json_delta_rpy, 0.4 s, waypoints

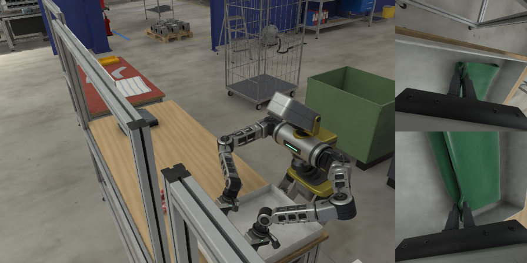R 546 8 834, 34 -2 -94, 94 -4 34, 10. L 555 245 835, 34 -1 -94, 94 -4 34, 7. Base. Camera 1115 918 1977, -40 -76 -51, -87 49 -6

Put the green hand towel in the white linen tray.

{"right": {"position": {"x": -5.4, "y": 0.9, "z": 2.3}, "rotation": {"roll": 0.5, "pitch": 3.0, "yaw": 0.0}, "grip": 0.46}, "left": {"position": {"x": -6.6, "y": 1.0, "z": 1.1}, "rotation": {"roll": 0.0, "pitch": 3.0, "yaw": 0.0}, "grip": 0.43}, "base": {"forward": -0.1, "left": 0.0, "turn_left": 0.0}}
